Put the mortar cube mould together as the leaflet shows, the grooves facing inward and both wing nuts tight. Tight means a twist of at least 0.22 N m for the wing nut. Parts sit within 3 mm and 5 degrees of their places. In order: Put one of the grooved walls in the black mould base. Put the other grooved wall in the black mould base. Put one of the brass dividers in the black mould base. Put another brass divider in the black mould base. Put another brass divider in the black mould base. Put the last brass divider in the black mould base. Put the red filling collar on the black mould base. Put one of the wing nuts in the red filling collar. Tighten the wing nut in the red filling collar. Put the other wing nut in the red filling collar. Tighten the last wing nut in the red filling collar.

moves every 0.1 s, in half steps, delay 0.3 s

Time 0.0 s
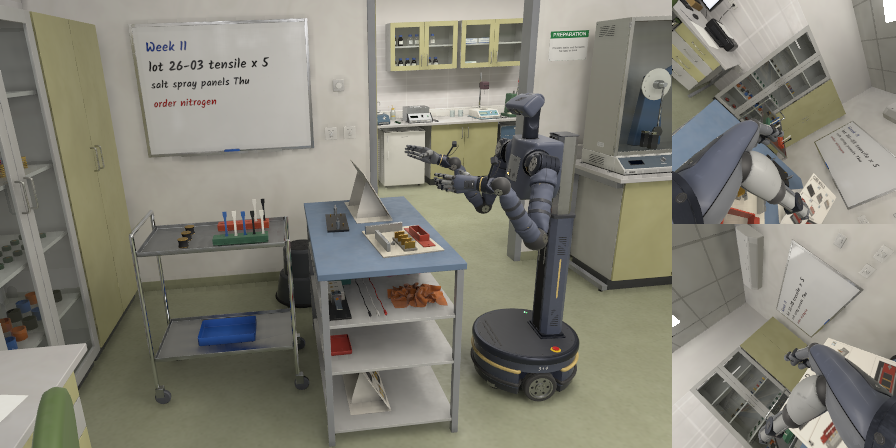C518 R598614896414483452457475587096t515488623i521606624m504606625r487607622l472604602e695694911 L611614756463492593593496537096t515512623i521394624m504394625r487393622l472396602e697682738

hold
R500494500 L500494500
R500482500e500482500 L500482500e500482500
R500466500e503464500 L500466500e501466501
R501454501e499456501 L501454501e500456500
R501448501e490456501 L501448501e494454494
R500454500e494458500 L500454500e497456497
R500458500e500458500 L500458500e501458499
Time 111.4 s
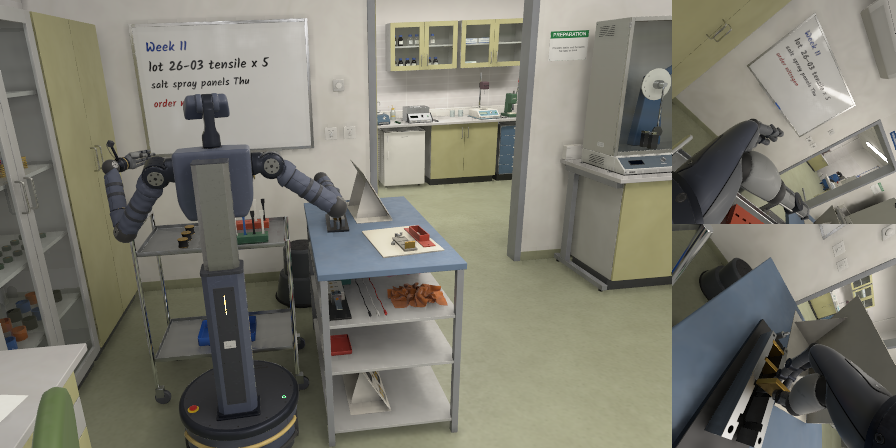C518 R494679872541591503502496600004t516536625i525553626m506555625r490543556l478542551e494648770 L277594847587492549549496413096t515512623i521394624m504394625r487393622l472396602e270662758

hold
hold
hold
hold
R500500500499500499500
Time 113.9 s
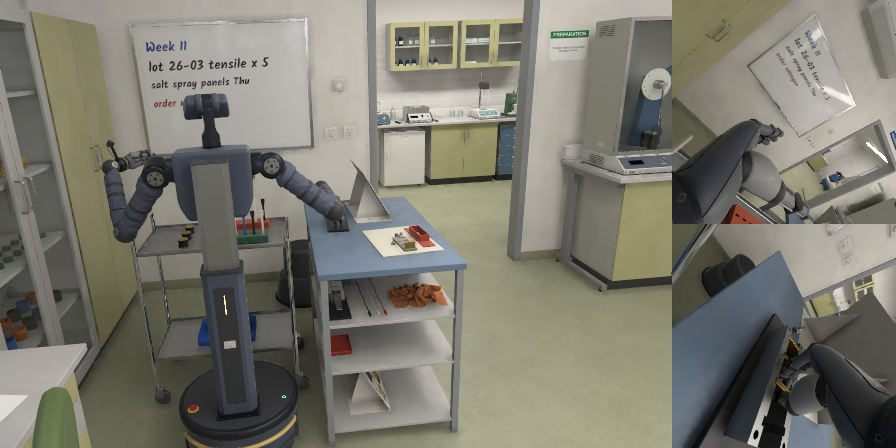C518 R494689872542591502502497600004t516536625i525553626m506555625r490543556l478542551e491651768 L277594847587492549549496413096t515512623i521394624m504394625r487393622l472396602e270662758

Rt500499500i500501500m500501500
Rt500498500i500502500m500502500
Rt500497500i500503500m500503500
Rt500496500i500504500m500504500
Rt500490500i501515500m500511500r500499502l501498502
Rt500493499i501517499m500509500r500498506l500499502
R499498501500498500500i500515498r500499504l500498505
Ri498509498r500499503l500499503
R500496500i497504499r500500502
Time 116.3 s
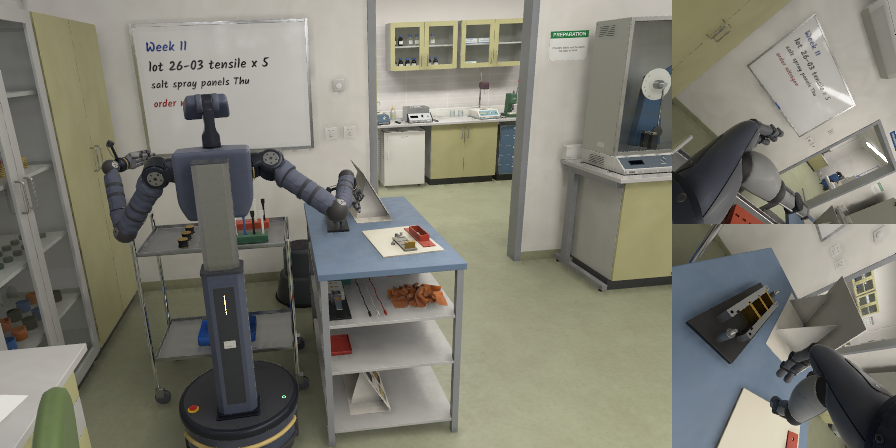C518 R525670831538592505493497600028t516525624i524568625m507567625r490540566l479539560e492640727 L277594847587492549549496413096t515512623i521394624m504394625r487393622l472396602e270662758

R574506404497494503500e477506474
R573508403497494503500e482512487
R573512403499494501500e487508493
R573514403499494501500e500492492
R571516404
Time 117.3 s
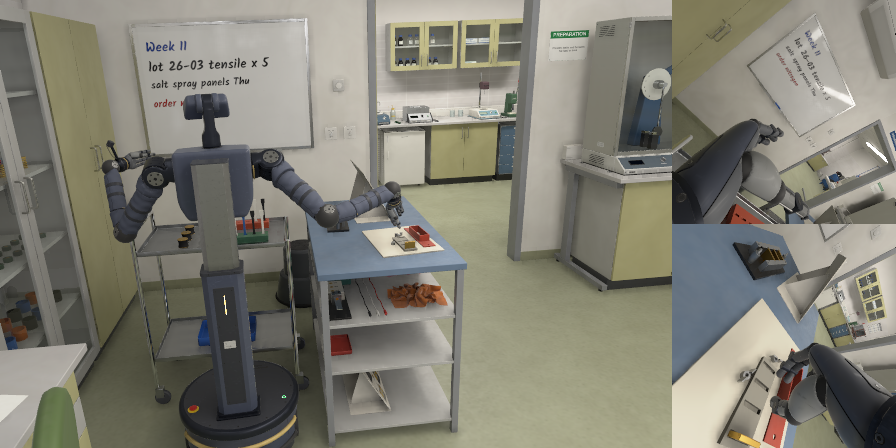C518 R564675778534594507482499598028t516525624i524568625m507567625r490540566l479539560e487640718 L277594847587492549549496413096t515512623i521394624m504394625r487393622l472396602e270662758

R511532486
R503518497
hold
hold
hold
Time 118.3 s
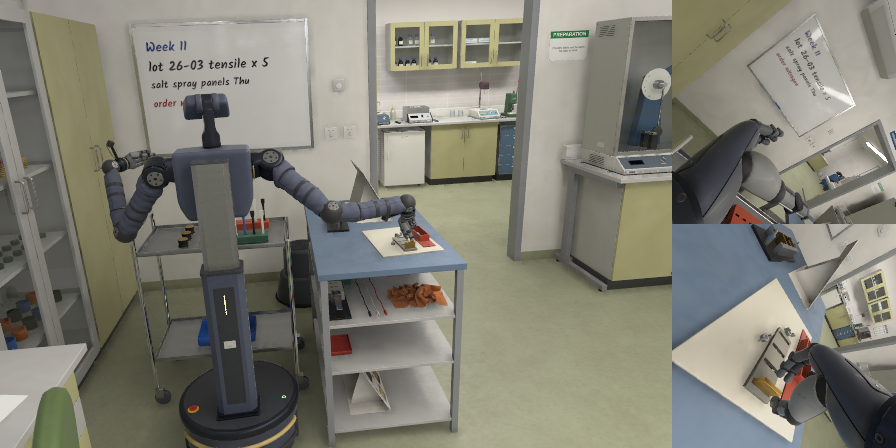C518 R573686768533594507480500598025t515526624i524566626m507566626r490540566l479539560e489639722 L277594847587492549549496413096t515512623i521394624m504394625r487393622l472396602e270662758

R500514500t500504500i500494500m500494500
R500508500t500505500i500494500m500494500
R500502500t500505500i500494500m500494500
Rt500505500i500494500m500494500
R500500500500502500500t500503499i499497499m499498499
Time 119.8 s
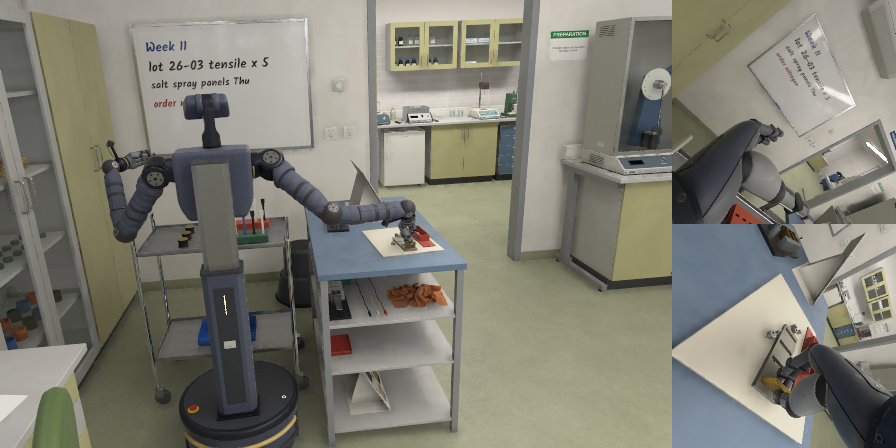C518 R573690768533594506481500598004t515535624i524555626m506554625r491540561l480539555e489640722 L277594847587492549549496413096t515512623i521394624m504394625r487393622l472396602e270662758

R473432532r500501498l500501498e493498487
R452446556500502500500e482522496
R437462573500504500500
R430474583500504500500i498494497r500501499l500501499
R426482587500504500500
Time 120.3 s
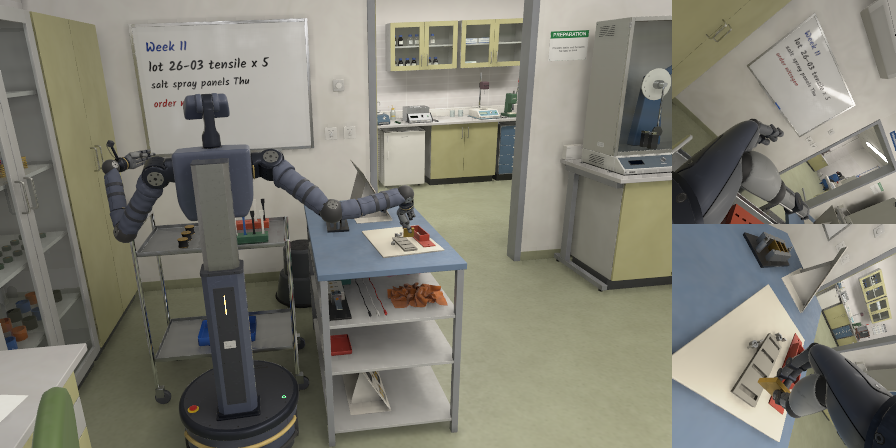C518 R569673772534594506481500598004t515535624i524554626m506554625r490541557l479540552e488639719 L277594847587492549549496413096t515512623i521394624m504394625r487393622l472396602e270662758

R425486589501504501500
R425490589501504501500i499494498r499502499l500501500
R425494589501504501500
R425496589501504501500
R423496587500504500500
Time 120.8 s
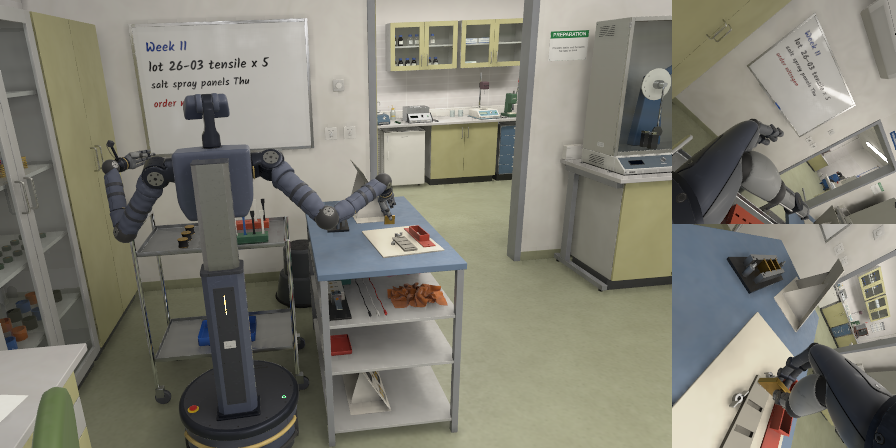C518 R549667796534594505485501599004t515535624i523554625m506554625r490542556l478541551e484645720 L277594847587492549549496413096t515512623i521394624m504394625r487393622l472396602e270662758

R423498590500504500500
R423502590501504501500
R425504589501504501500
R425504589
R425506589501504499500
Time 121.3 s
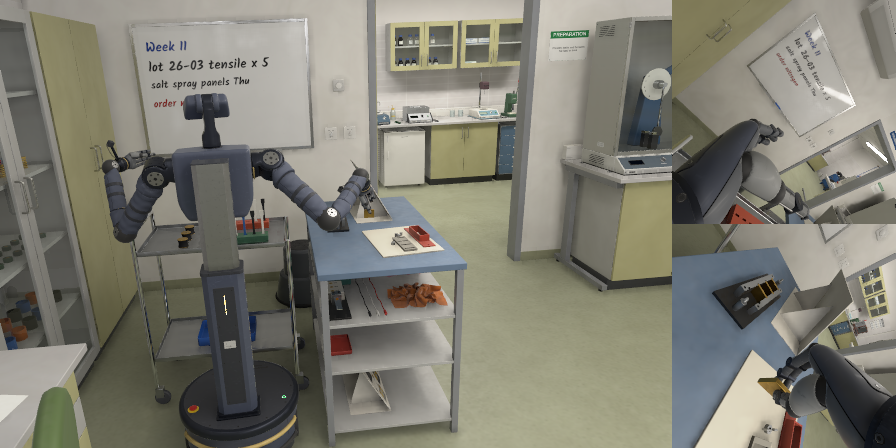C518 R528667820534594503489501599004t515535624i524554625m506554625r490543556l478542551e487648729 L277594847587492549549496413096t515512623i521394624m504394625r487393622l472396602e270662758

R425510586501504499500
R429514582501504501500
R433516577501504501500e505510574
R443522568
R453528555500502500500
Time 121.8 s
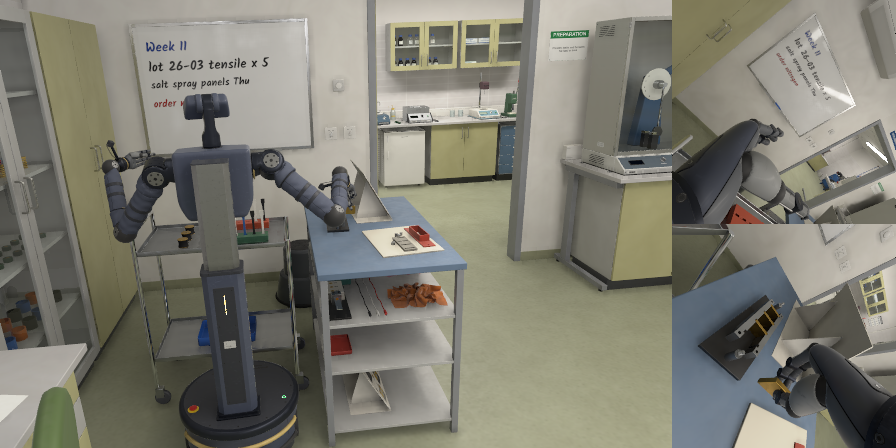C518 R507669845535594502493500600004t515535624i524554625m506554625r490543556l478542551e493649747 L277594847587492549549496413096t515512623i521394624m504394625r487393622l472396602e270662758

R472532531
R489528511
R496516501
R499504499
hold
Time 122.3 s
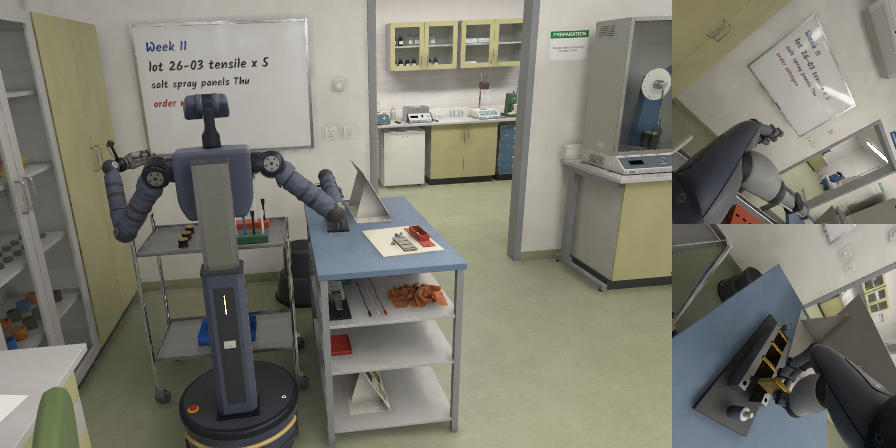C518 R495677859535594501496501600004t515535624i524554625m506554625r490543556l478542551e491652759 L277594847587492549549495413096t515512623i521394624m504394625r487393622l472396602e270662758

hold
hold
R500500503500498497500
R499502504500498494500
R499504504
R499506501
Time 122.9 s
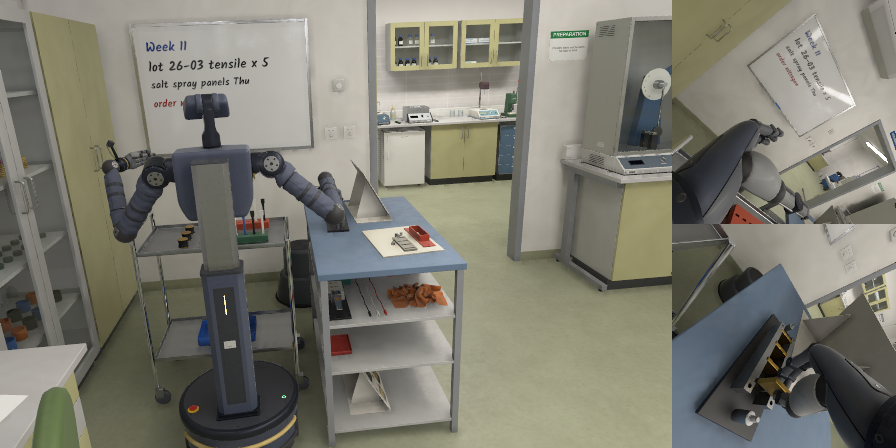C518 R495678859535594501495500600004t515535624i524554625m506554625r490543556l478542551e491652759 L277594847587492549549496413096t515512623i521394624m504394625r487393622l472396602e270662758

R500508500
R501508499
R501508499
R499508499
hold
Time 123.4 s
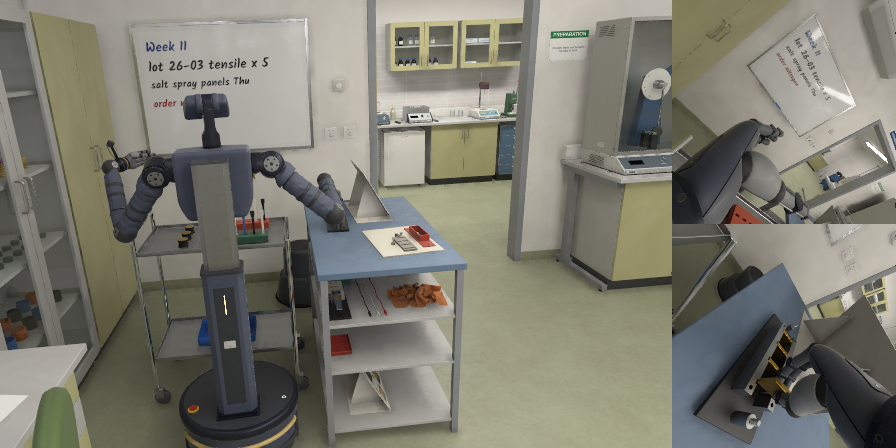C518 R495680860537593501495501600004t515535624i524554625m506554625r490543556l478542551e491652759 L277594847587492549549496413096t515512623i521394624m504394625r487393622l472396602e270662758

R500500500
hold
hold
hold
R499500501
R497502500501498499500
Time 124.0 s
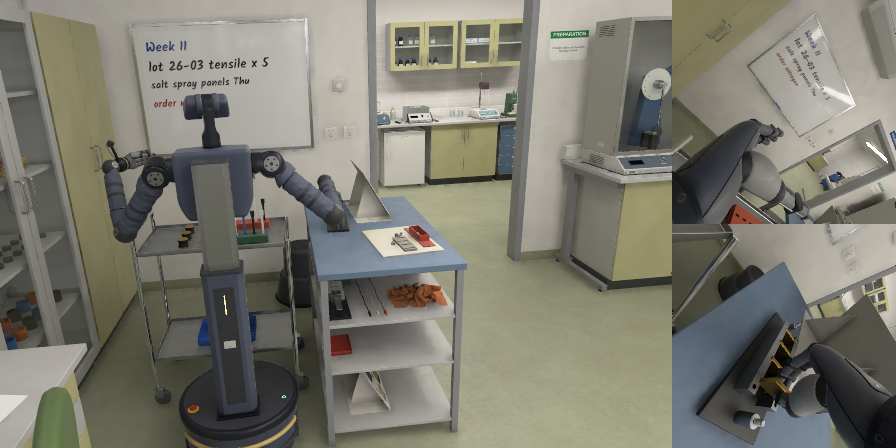C518 R495681860537593501495501600004t515535624i524554625m506554625r490543556l478542551e490653758 L277594847587492549549496413096t515512623i521394624m504394625r487393622l472396602e270662758

R499504499
R500508500500500500500
R500510500
R500510500
R500510500
R500510500
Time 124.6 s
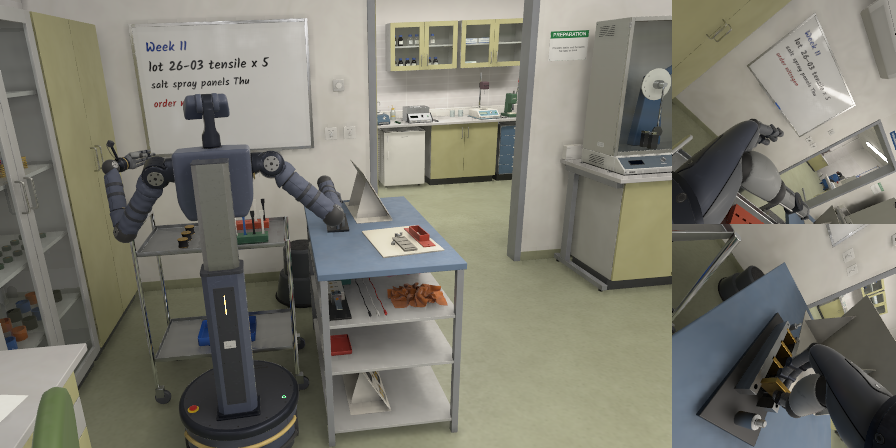C518 R495683860537593502494500600004t515535624i524554625m506554625r490543556l478542551e490653758 L277594847587492549549496413096t515512623i521394624m504394625r487393622l472396602e270662758

R500510500
R500510500
R499510499
R499510499
R500510500
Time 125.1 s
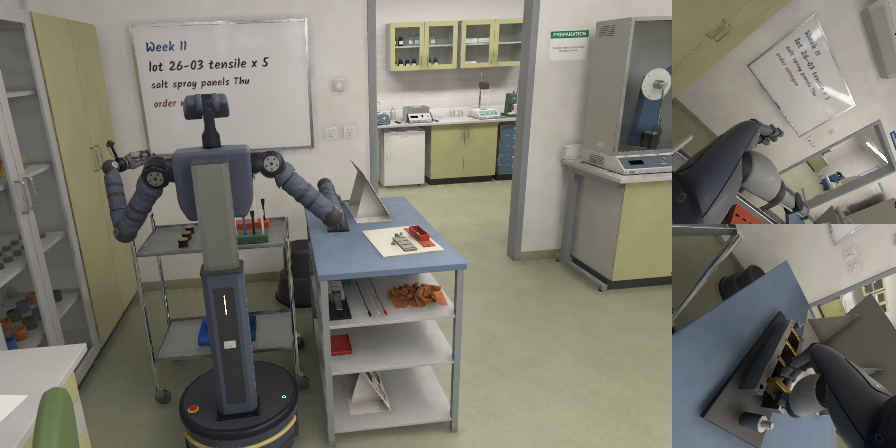C518 R495686860537593502494500600004t515535624i524554625m506554625r490543556l478542551e489654757 L277594847587492549549496413096t515512623i521394624m504394625r487393622l472396602e270662758

R500510500
R500510500
R500510500
hold
hold
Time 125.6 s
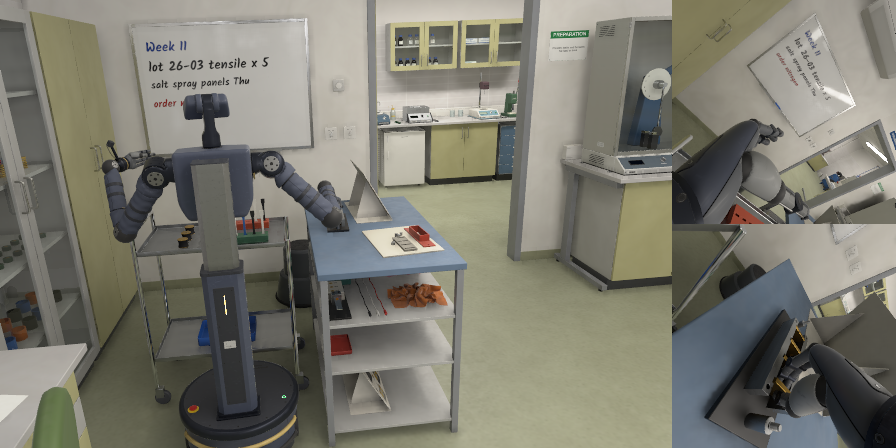C518 R495689860537593502494500600004t515535624i524554625m506554625r490543556l478542551e488655757 L277594847587492549549496413096t515512623i521394624m504394625r487393622l472396602e270662758

R500500500
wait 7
Rt500510497
Rt500505499i499497499m500498499
R497502500t500499500i500501500m500501500
Rt500498500i500502500m500502500
Rt500497500i500503500m500503500
Rt500497500i500505500m500504500
Rt500492500i501513500m500511500r500498502l500499502
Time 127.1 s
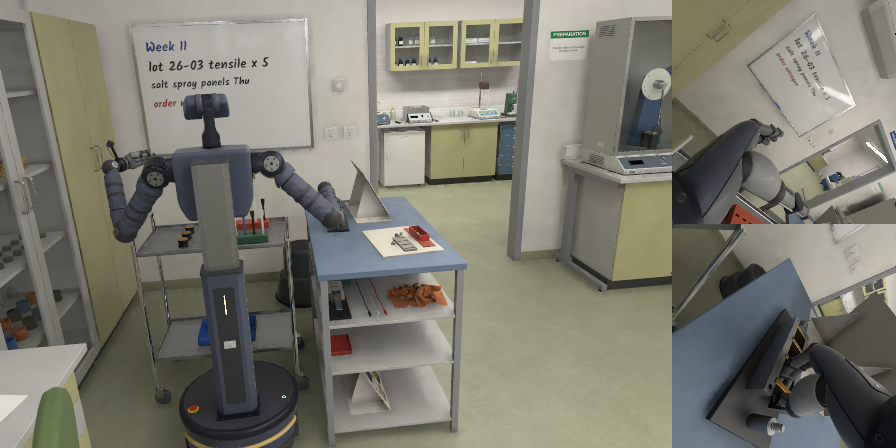C518 R495690860537593502494500600006t515534624i524554625m507555625r490543556l478542551e488655757 L277594847587492549549496413096t515512623i521394624m504394625r487393622l472396602e270662758

Rt500485500i502523500m500518500r500499504l500499503
Rt500478500i501531499m500522500r500498507l501498506
Rt500483500i500531497m500519500l501499503
Ri499524497m500519501r500500504l501498504
Rt500486500i499523497m500520501r500500502l501499503
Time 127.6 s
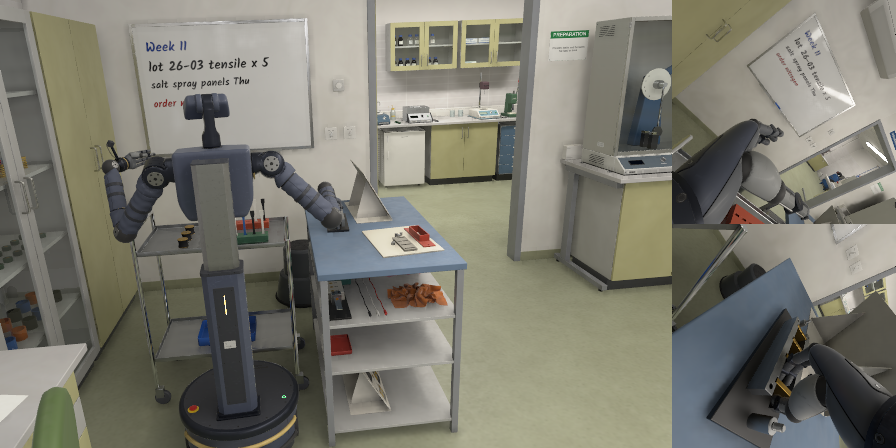C518 R495690860537593502494500600031t515522624i524570625m507567625r490542559l478541553e488655756 L277594847587492549549496413096t515512623i521394624m504394625r487393622l472396602e270662758

Rt501481500i500523497m500521500r500500502
Rt501477500i501523498m500522500l500500502
Rt501473500i501523498m501523500r500500501l500500501
Rt501470500i502524498m501524500r500499501
Rt500468499m501524500
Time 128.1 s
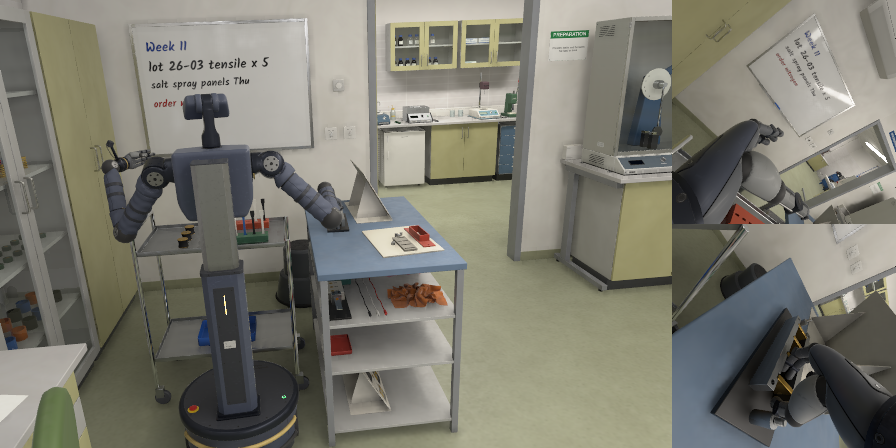C518 R495690858537593502494500600038t515525623i522580624m506575624r490541564l479539559e488655756 L277594846587492549549496413096t515512623i521394624m504394625r487393622l472396602e270662758

Rt497470498r500499501
Rt497468497i503523498m502519501
R503502506t497467496i504524497m502519501
R504486504t496466495i505524497m502519501
R511464503496502501500i505524497m502518501
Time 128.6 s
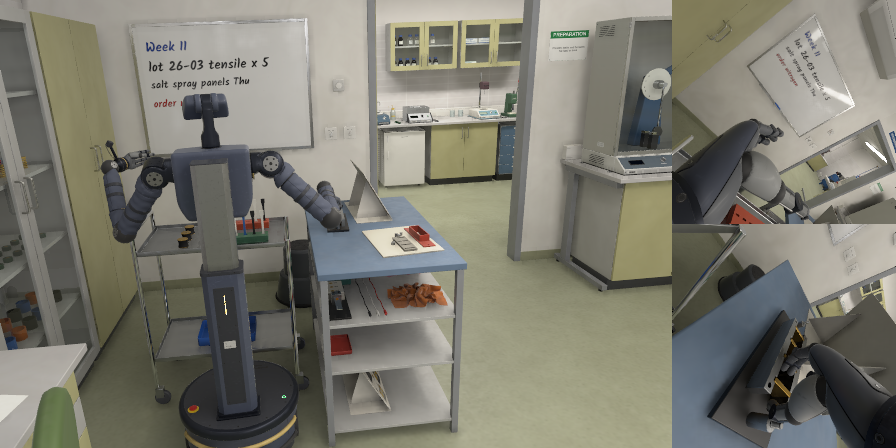C518 R494688859537593503494499600049t518518624i522582624m505583624r490540566l478539560e488655756 L276594846587492549549496413096t515512623i521394624m504394625r487393622l472396602e270662758

R520436497500504503500t494470496
R547438479499516507500t493480496i502515498m500498500
R577450455499528516500t494493498i498486502m499485500 L503496497
R595464448501538521500t498513502i497480503m499484500
R602478447503542523500t500517503i497483502m499489500 L501500499
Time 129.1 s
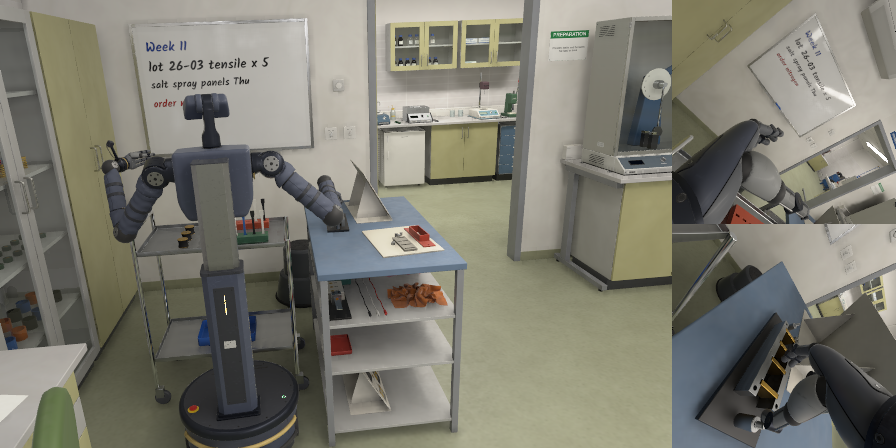C518 R496678860535594501498500600096t517493623i527605623m508602625r490540566l479539560e491652758 L276595848587492549549495413096t515512623i521394624m504394625r487393622l472396602e270662758

R602488450504544521500t502515502
R602492447506544520500t501509501 L497502500
R606494442508544520500i500499500
R606498440511544520500t500502500
R605502441513546518500
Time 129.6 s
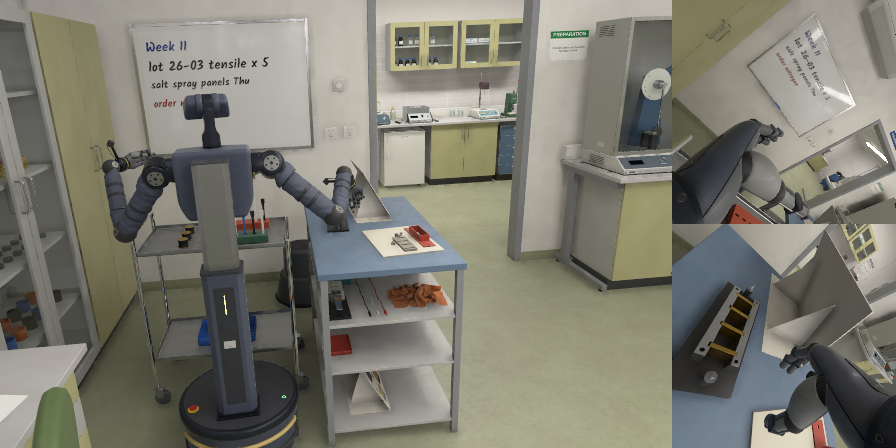C518 R522671845514599494535500594064t515506624i524585625m506585626r490540566l479539560e490652752 L277594847587492549549496413096t515512623i521394624m504394625r487393622l472396602e270662758

R606504442513546516500
R605504441514544514500
R603506442515544513500
R602510441517546511500
R602514441520546509500
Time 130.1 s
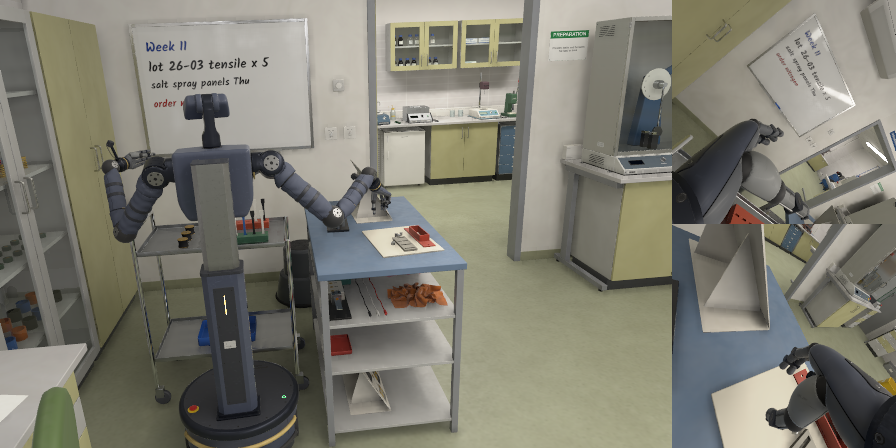C518 R551671829494600505571501571061t515509624i524585625m506584626r490540566l479539560e490653752 L277594847587492549549496413096t515512623i521394624m504394625r487393622l472396602e270662758

R596518444518542507500
R589522448517540506500
R577532455517534503500
R561544465513528501500
R538546479507518499500
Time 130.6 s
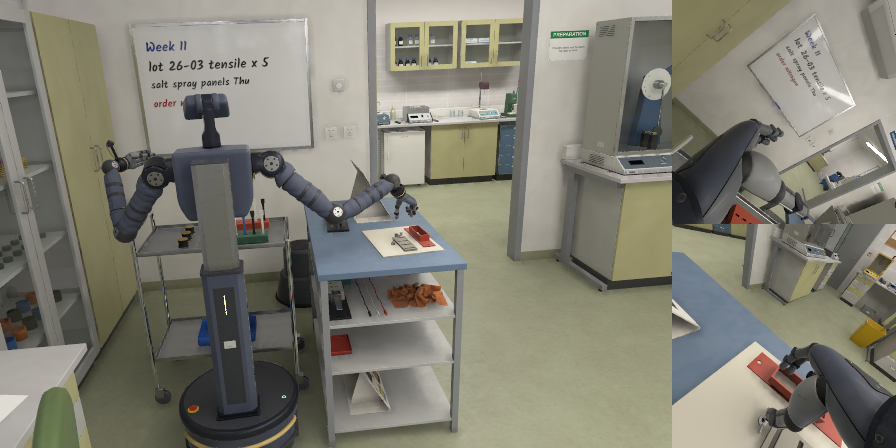C518 R578675814489596526593501536061t515509624i524585625m506584626r490540566l479539560e493649756 L277594847587492549549496413096t515512623i521394624m504394625r487393622l472396602e270662758

R517536492
R504522501
R500508503
L500500500
hold
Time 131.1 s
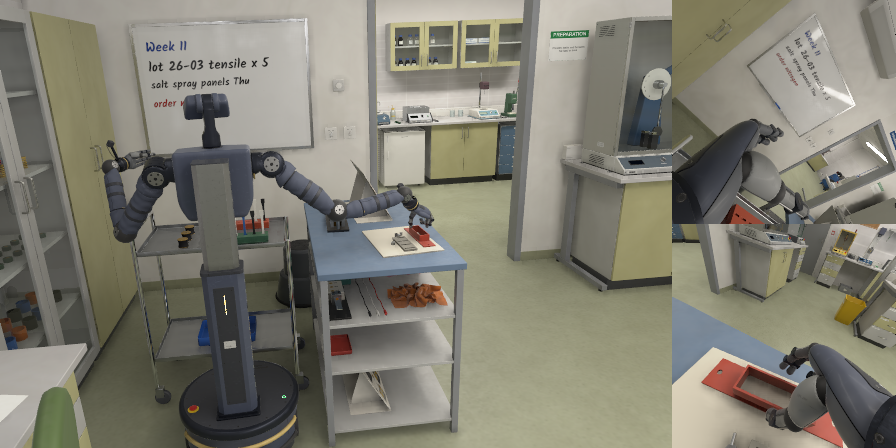C518 R590686807493593536598500520061t515509624i524585625m506584626r490540566l479539560e494648758 L277594847587492549549496413096t515512623i521394624m504394625r487393622l472396602e270662758

Rt500501500i500499500m500499500
R500510500t500505500i500495500m500495500
R501522499499502501500
R501528499t500505500i500495500m500495500
R501526501t500504500i500495500m500494500
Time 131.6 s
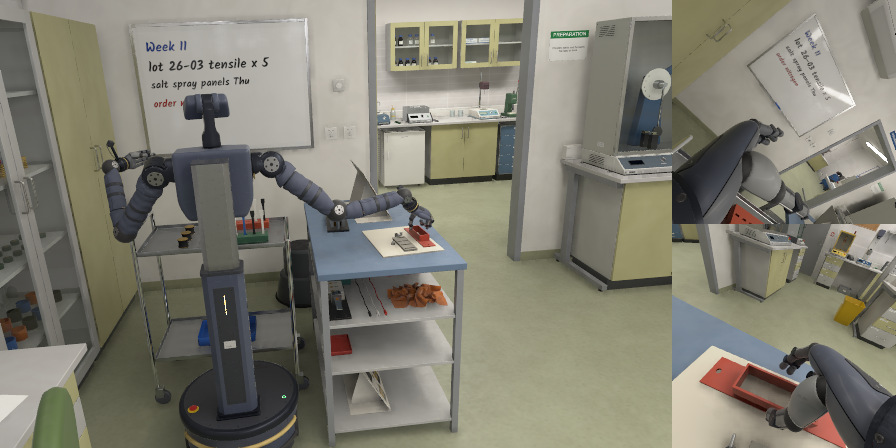C518 R590687807493593535598500520058t515510624i524583625m506583626r490540566l479539560e494649759 L277594847587492549549496413096t515512623i521394624m504394625r487393622l472396602e270662758

R499520501t500504500i500495500
R500508500t500504500i500495500m500494500
Rt500499500i500495500m500499500
Rt500505500i500497500m500496499
Rt501515498i499494499m500493498r500500497l501500498
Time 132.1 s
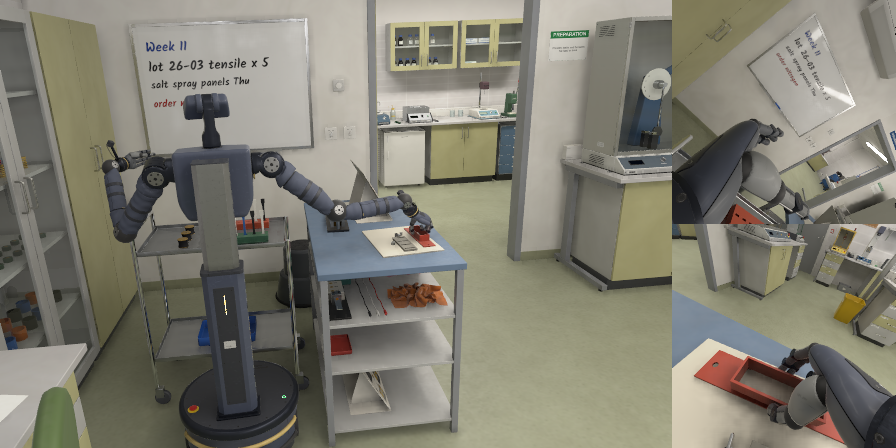C518 R590692807493593535598500519046t515516624i524576625m506576626r490540566l479539560e494649760 L277594847587492549549496413096t515512623i521394624m504394625r487393622l472396602e270662758

Rt502524495i499491498m500489496
R500498500t502524495i499490498r500500497l501500497
R500496500t502524495i499488498m499487497r500500497l501500497
R500482500m499487497
R500464500r500500497l500500498
R500442500r500500497l500500498
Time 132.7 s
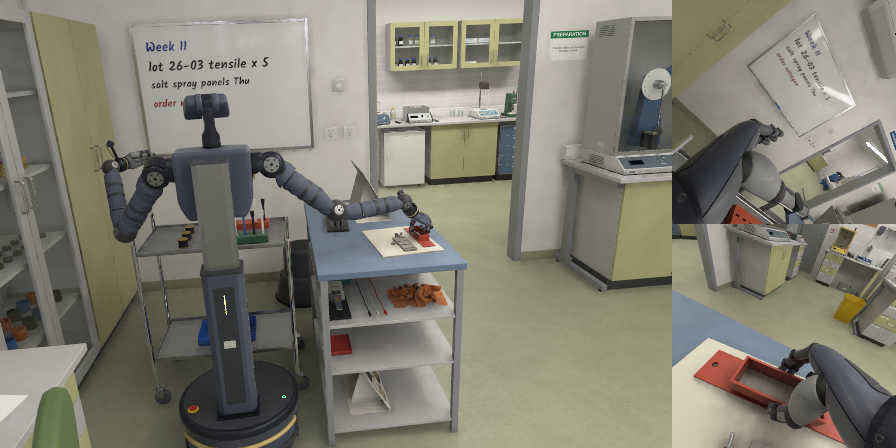C518 R590693807493594535598501519043t515517624i524575625m507575625r490540563l479539557e494649760 L277594847587492549549496413096t515512623i521394624m504394625r487393622l472396602e270662758

R499420499
R480418506r500501497l500501498
R453432515500502500500
R425454524
R404472531500502500500r500501499l500501499
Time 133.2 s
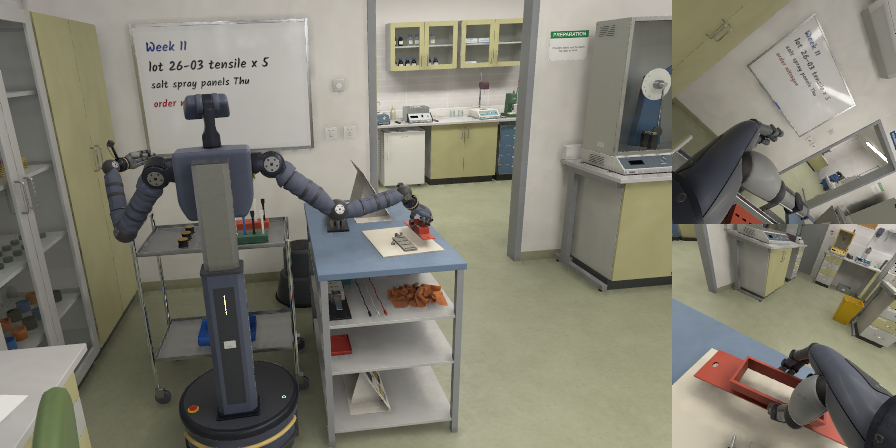C518 R589679808493593535598500519043t515517624i524574626m506574626r490540559l479539554e495648757 L277594847587492549549496413096t515512623i521394624m504394625r487393622l472396602e270662758

R391486535500504500500e448552481
R385494538501504501500
R385498541t501525494r500501499l500501499
R388500546500502503500
R391500555500504503500
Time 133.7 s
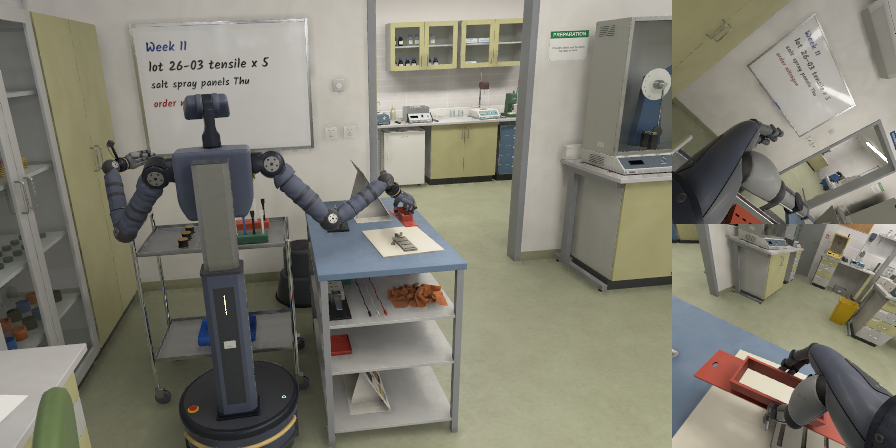C518 R566669815495594535599499515043t515517624i524574626m506574626r490541557l478541552e482661753 L277594847587492549549496413096t515512623i521394624m504394625r487393622l472396602e270662758

R392500562501504501500t502524495r499502499
R396500569500504500500
R404500573499504501500
R409500579
R413500586501502501500e481506552
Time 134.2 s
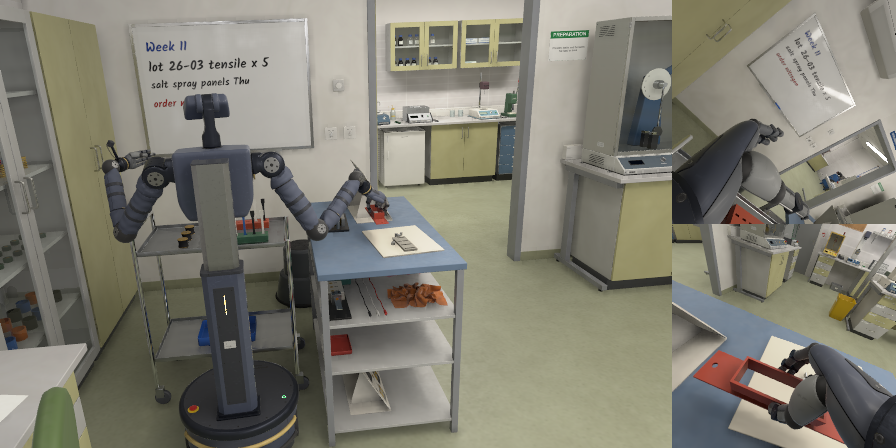C518 R536670829496593536599499511043t514517624i524574626m506574626r490543556l478542551e469670757 L277594847587492549549496413096t515512623i521394624m504394625r487393622l472396602e270662758

R420498590501504501500e484500561
R425498592e483498571
R430500592500502500500e478496572
R435502590500504500500e476492572
R440508582e473492564
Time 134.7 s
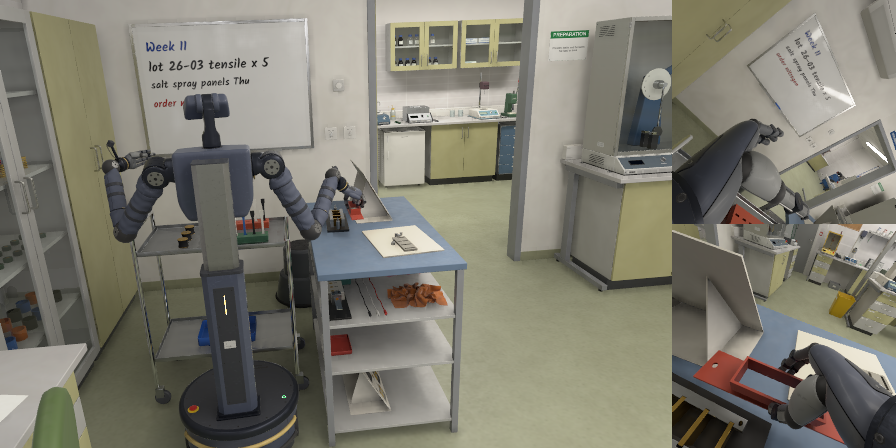C518 R512670853497593536600500507043t515517624i524574626m506574626r489543556l478542551e464671773 L277594847587492549549496413096t515512623i521394624m504394625r487393622l472396602e270662758

R449516570501502501500e471494551
R464522549501502501500e477498534
R480524525e486502511
R491518508
hold
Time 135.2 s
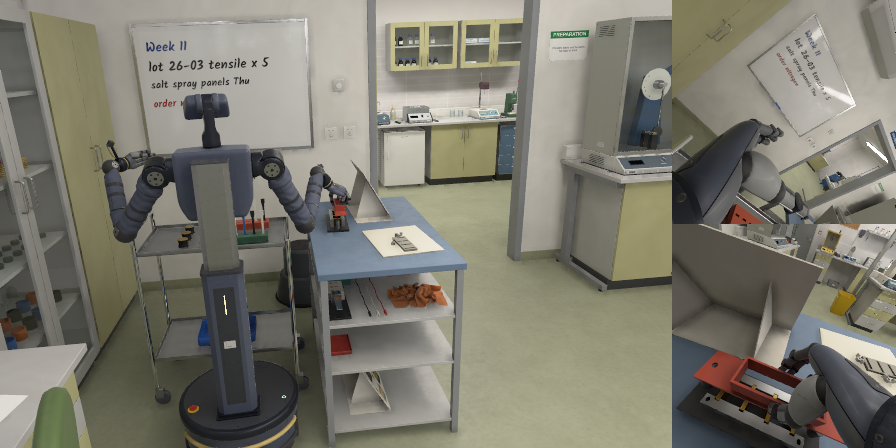C518 R496673875498593536600500505043t515517624i524574626m506574626r489543556l478542551e457669789 L277594847587492549549495413096t515512623i521394624m504394625r487393622l472396602e270662758

hold
hold
R500498500
R500500500
R500500500499502499500
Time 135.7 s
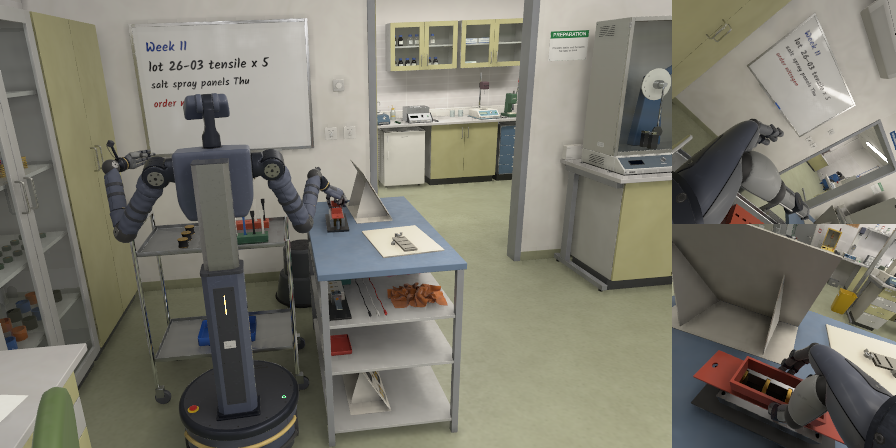C518 R494676877498593536600500504043t515517624i524574626m506574626r489543556l478542551e456670789 L277594847587492549549496413096t515512623i521394624m504394625r487393622l472396602e270662758

R501502499
R500504500
R499508499
R499508499
R500508500
R500508500
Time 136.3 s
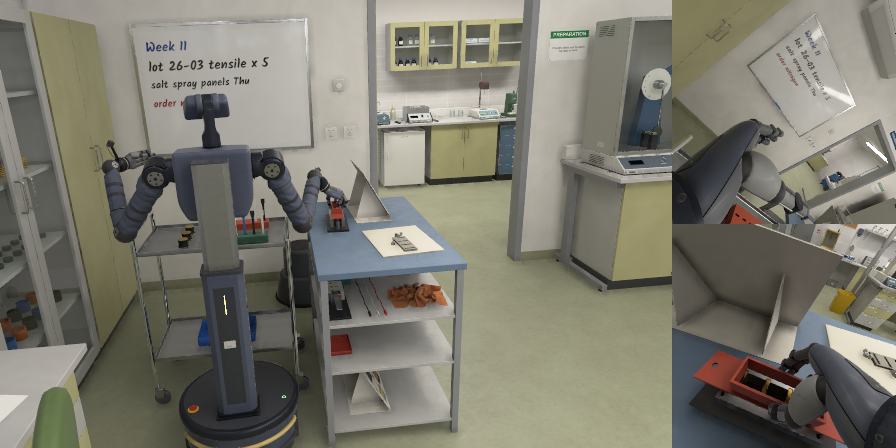C518 R494677877499594535600500504043t515517624i524574626m506574626r489543556l478542551e455670788 L277594847587492549549496413096t515512623i521394624m504394625r487393622l472396602e270662758

R499508499
R499506499
R500506497
R501508499
hold
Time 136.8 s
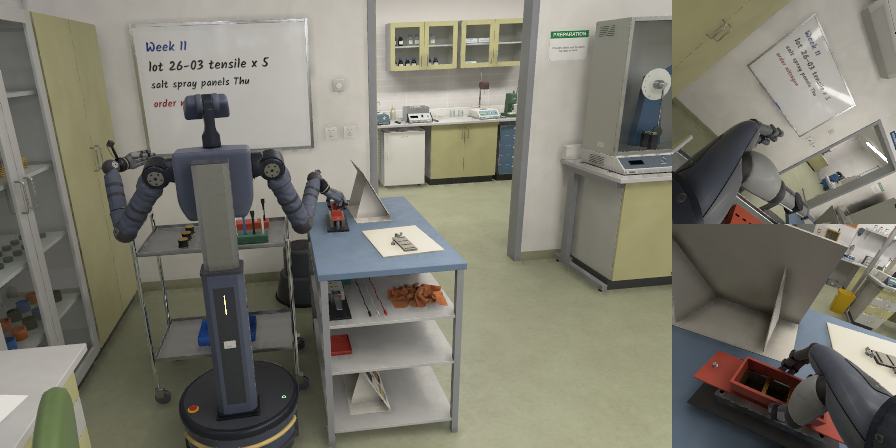C518 R494680877499594535600500504043t515517624i524574626m506574626r489543556l478542551e455671788 L277594847587492549549495413096t515512623i521394624m504394625r487393622l472396602e270662758

R500502500
hold
hold
R500498500
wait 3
R500500500t502520496i499491498m500490497
R500502500t501508499i500496499m500496499
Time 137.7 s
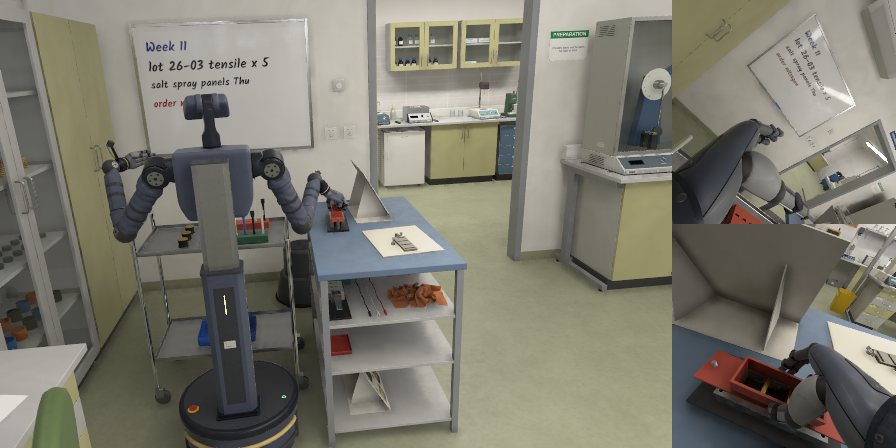C518 R494681877499594535600500504044t515516624i524575625m506575626r489543556l478542551e455671787 L277594847587492549549496413096t515512623i521394624m504394625r487393622l472396602e270662758

Rt500499500i500501500m500501500
Rt500498500i500502500m500502500
Rt500497500i500503500m500503500
Rt500496500i500504500m500504500
Rt500492500i500509500m500509500r500499502l500499501
Rt500494500r500498506l501498505
Rt500497500i500505500r500498504l501499504
Rm500501499r500498506l501499506
R500498500r500499505
R500488500r500499505l501499504
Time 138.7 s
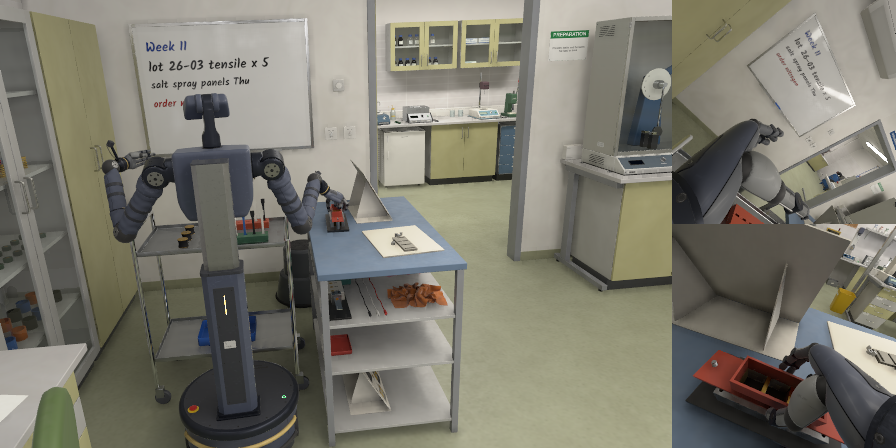C518 R494681877499594535600500504062t515508624i524585626m506585626r490542559l478540554e455671787 L277594847587492549549496413096t515512623i521394624m504394625r487393622l472396602e270662758

R500472500r500500502l500500502
R500458500r500500501l500500501
R500450500
R500456500
R500472500
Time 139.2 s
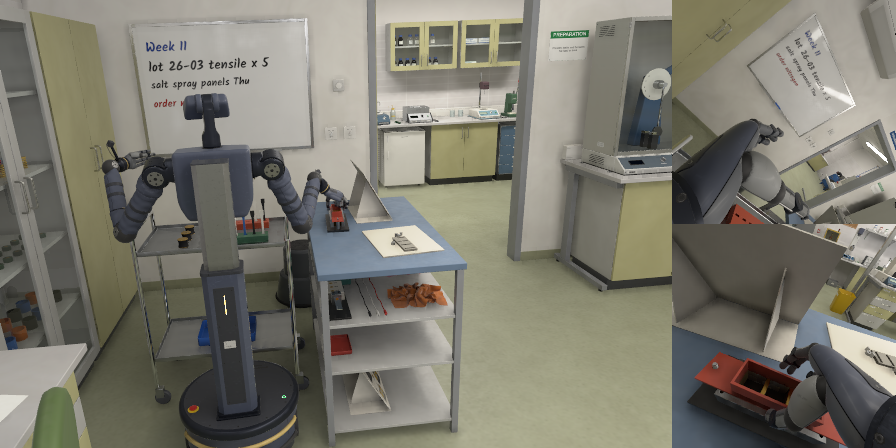C518 R494677877499594535600500504062t515508624i524585626m506585625r490540565l479539559e455670789 L277594847587492549549496413096t515512623i521394624m504394625r487393622l472396602e270662758

R500486500
hold
hold
hold
Rt500498500i499503500m500496499
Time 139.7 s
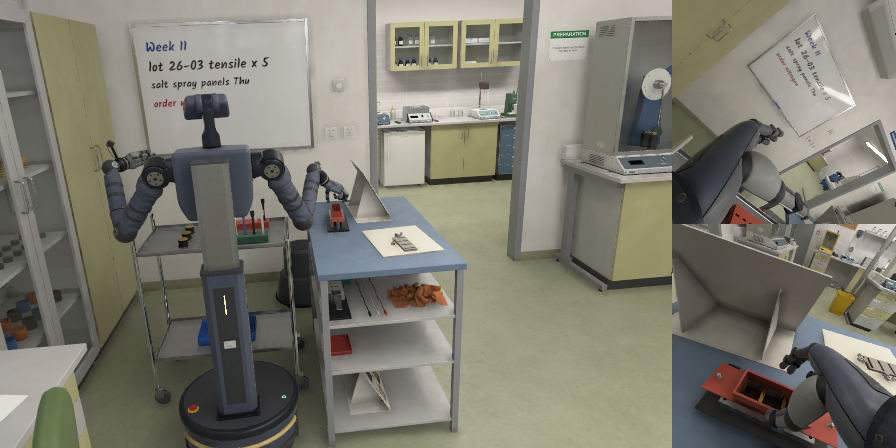C518 R494669877499594535600500504062t515508624i524585626m506585625r490540566l478539559e456668792 L277594847587492549549496413096t515512623i521394624m504394625r487393622l472396602e270662758

Rt500493501i497509501m499483491
Rt500485500i494515500m499463471
Rt501483499i494516498m500466460
Rt501487498i495511497m501478461
Ri497505498
hold
R500498500m500500496
